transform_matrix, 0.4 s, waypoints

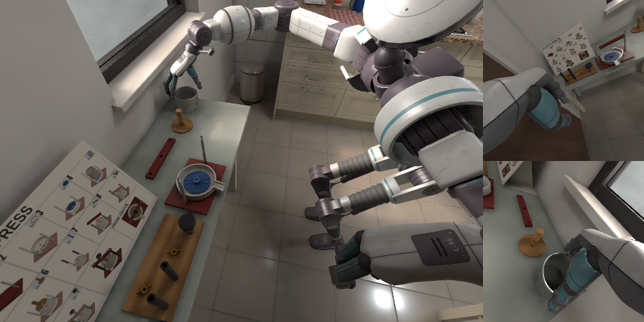R 855 -290 106, 0 0 -100, 84 54 0, 119, tips 21 -14 152, 30 130 153, 6 130 154. L 385 543 331, 0 0 -100, -100 0 0, 28, tips 21 -34 153, 30 -82 155, 6 -82 154. Base. Camera 587 640 715, -1 -64 -77, -100 -2 2
right matrix: -0.545 0.839 -0.003 0.855 0.839 0.545 0.000 -0.290 0.002 -0.003 -1.000 0.106; gripper: 0.119; thumb: 0.021 -0.014 0.152; index: 0.030 0.130 0.153; middle: 0.006 0.130 0.154
left matrix: 0.000 -1.000 0.000 0.385 -1.000 0.000 0.000 0.543 0.000 0.000 -1.000 0.331; gripper: 0.028; thumb: 0.021 -0.034 0.153; index: 0.030 -0.082 0.155; middle: 0.006 -0.082 0.154
base: 0.000 0.000 0.000

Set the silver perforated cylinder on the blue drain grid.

right matrix: -0.545 0.839 -0.002 0.856 0.839 0.545 0.001 -0.290 0.002 -0.001 -1.000 0.092; thumb: 0.022 -0.014 0.152; index: 0.030 0.130 0.154; middle: 0.006 0.129 0.154
left thumb: 0.022 -0.034 0.153
